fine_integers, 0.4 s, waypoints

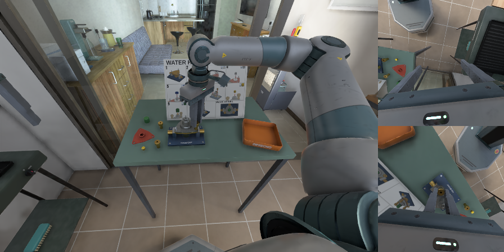R 505 -215 109, 0 0 -100, -43 90 0, 22. L 542 315 235, 0 0 -100, 0 100 0, 128. Camera 132 -31 467, 68 -28 -68, -38 -93 0
50499,-21525,10909,-6951,30619,7,2236,54238,31547,23531,1,-31392,-8,12800

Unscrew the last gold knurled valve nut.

50486,-21583,10916,-12419,28851,13,27,54235,31501,23565,-4,-31405,-17,12800
